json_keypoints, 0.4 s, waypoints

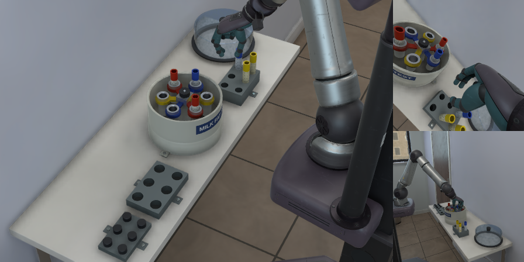R 508 -199 190, 0 -1 -100, 91 42 -1, 28, tips 15 25 125, 24 68 125, 6 68 125, -10 40 65, -22 39 60. Base. Camera -320 1060 1365, 43 -56 -71, -80 -60 0
{"arm": {"points": [508.6, -198.4, 310.0, 486.4, -209.4, 190.1, 530.1, -189.1, 189.9], "thumb": [15.1, 25.0, 124.6], "index": [23.9, 68.1, 125.1], "middle": [5.8, 68.4, 125.2], "ring": [-9.9, 40.2, 64.6], "little": [-21.7, 38.8, 59.5]}, "base": [0.0, 0.0, 0.000]}

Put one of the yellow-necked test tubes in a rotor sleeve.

{"arm": {"points": [486.7, -265.6, 269.8, 464.1, -273.5, 149.8, 509.4, -256.3, 149.9], "thumb": [15.0, 25.2, 124.6], "index": [23.9, 69.0, 125.5], "middle": [5.7, 68.2, 125.2], "ring": [-10.0, 40.3, 65.3], "little": [-21.5, 38.8, 59.9]}, "base": [0.0, 0.2, 0.000]}
